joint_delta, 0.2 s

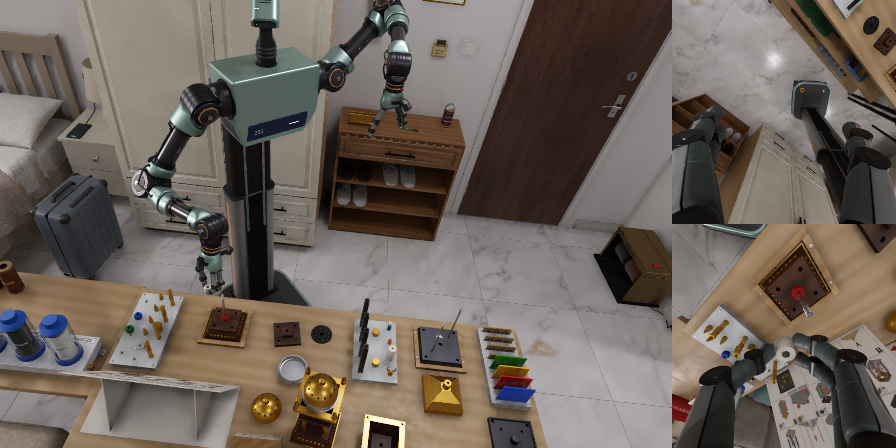R joints -15 35 119 23 -99 2, 349 -393 222, 4 -18 -98, 98 22 0, 18, tips 0 -18 145, 12 17 146, -12 17 146. L joints 14 125 138 -55 75 -52, 314 326 581, 0 0 -100, 0 -100 0, 126, tips 0 75 145, 12 -74 147, -12 -74 147. Torso joints 942. Base. Camera 1280 -697 1377, -56 49 -67, 59 80 9

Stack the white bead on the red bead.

R551406482417454444485t500507498i500495499m500494498 L501501502502499501500 B500500500
